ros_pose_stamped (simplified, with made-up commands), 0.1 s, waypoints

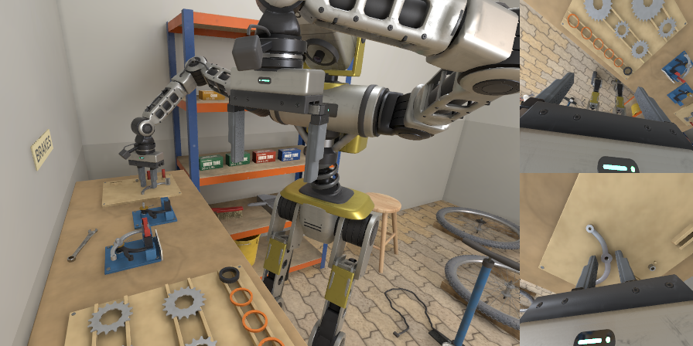R 250 -559 884, 0 0 -100, 38 -92 0, 33. L 476 111 1167, 0 0 -100, 0 -100 0, 110. Base. Camera 785 310 1283, -77 -54 -34, -59 81 4
right_pose: {position: {x: 0.2496, y: -0.5589, z: 0.8835}, orientation: {x: -0.981, y: -0.195, z: -0.002, w: 0.001}}
right_gripper: {position: 0.0329}
left_pose: {position: {x: 0.4763, y: 0.1111, z: 1.1670}, orientation: {x: 1.000, y: 0.001, z: 0.000, w: 0.000}}
left_gripper: {position: 0.1100}
base: {forward: 0.0000, left: 0.0000, turn_left: 0.000}

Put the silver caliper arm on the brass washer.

right_pose: {position: {x: 0.2499, y: -0.5590, z: 0.8824}, orientation: {x: -0.981, y: -0.195, z: -0.003, w: 0.000}}
right_gripper: {position: 0.0000}
left_pose: {position: {x: 0.4768, y: 0.1105, z: 1.1672}, orientation: {x: 1.000, y: 0.001, z: 0.000, w: 0.000}}
base: {forward: -0.0001, left: 0.0000, turn_left: 0.000}
